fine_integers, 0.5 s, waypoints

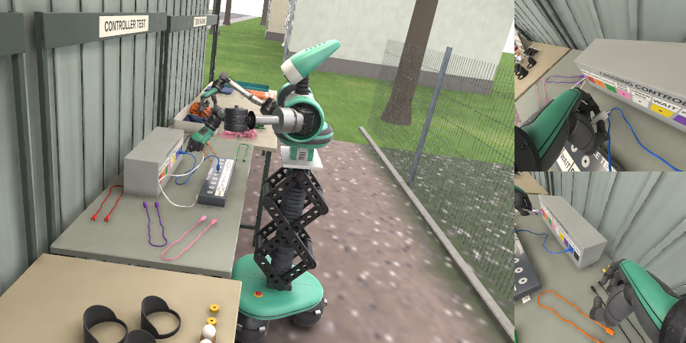R 489 -408 1070, -15 26 -96, 87 49 0, 14, tips 18 26 107, 17 67 107, 6 43 74, -10 40 66, -22 40 59. L 489 63 980, 16 -20 -97, -55 -83 8, 1, tips 18 -35 105, 18 -58 107, 6 -45 62, -10 -43 56, -22 -42 51. Base. Camera 237 1923 1646, -3 -93 -36, -99 -2 13
48903,-40821,106998,-14473,-24827,-2150,1426,1757,2617,10671,1747,6747,10749,626,4337,7446,-1000,4003,6622,-2158,3958,5942,48871,6347,97962,28529,-8423,3154,140,1825,-3518,10511,1847,-5833,10652,645,-4482,6222,-990,-4305,5565,-2172,-4224,5059,0,0,0

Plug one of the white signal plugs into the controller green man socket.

48905,-40819,107045,-14471,-24827,-2163,1438,1680,2574,10621,1712,6670,10780,583,4303,7521,-1003,4006,6654,-2081,3930,5961,49459,3276,92292,30244,-573,3083,0,2084,-5125,9519,2152,-4238,9767,645,-4501,6287,-1021,-4239,5489,-2131,-4221,5084,-6,-69,-2
